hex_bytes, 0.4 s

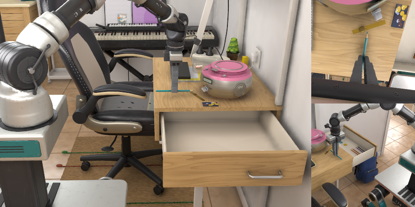R 74 537 1308, 0 100 0, 1 0 -100, 6. Camera 701, 0 42 91, 100 1 0

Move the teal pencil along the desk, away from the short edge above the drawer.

7FE511865800800800FF2
